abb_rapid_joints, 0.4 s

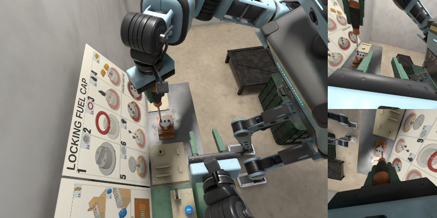R joints 145 4 -88 60 -73 103 -60, 578 -9 213, 0 0 -100, 88 47 0, 29. L joints 82 54 -36 118 -54 57 -45, 460 117 171, -1 -97 -25, -100 1 1, 54. Torso joints 290. Base. Camera 558 311 649, 0 -53 -85, -99 11 -7
T_ROB_R: MoveAbsJ [145.4,4.1,-88.3,59.7,-73.2,102.9,-60.0], vmax, fine, tool0;
T_ROB_R: g_MoveTo 28.8;
T_ROB_L: MoveAbsJ [82.1,54.1,-36.1,117.5,-54.3,56.9,-45.3], vmax, fine, tool0;
T_ROB_L: g_MoveTo 54.0;
Set_torso [289.5];
Set_base [0.0,0.0,0.0];

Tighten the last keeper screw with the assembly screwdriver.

T_ROB_R: MoveAbsJ [143.7,3.4,-85.6,59.0,-76.1,104.4,-110.5], vmax, fine, tool0;
T_ROB_R: g_MoveTo 0.0;
T_ROB_L: MoveAbsJ [82.2,54.1,-36.1,117.5,-54.3,56.9,-45.2], vmax, fine, tool0;
Set_base [-0.1,0.0,0.0];
